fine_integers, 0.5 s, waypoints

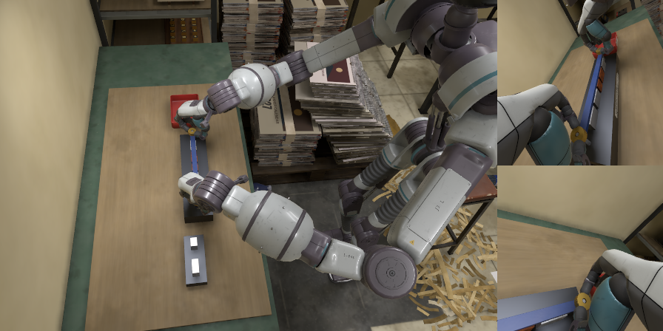R 758 -139 82, 0 0 -100, 74 -67 0, 10, tips 25 36 132, 26 78 133, 9 55 88. L 768 151 83, 0 0 -100, -55 83 0, 9, tips 24 -37 132, 26 -79 133, 8 -55 88. Camera 774 794 1126, -14 -59 -80, -99 16 6
75828,-13866,8174,28711,12736,64,1005,2458,3599,13222,2650,7832,13316,870,5456,8838,76840,15089,8272,-9093,30059,-7,934,2390,-3720,13188,2629,-7922,13332,840,-5465,8781

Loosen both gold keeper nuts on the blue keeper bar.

76126,-13954,8251,24045,20242,133,0,2666,5818,12296,2947,6018,12507,872,5462,8163,76783,14874,8273,-17032,26406,-39,0,2696,-5689,12393,3030,-6010,12534,841,-5471,8107
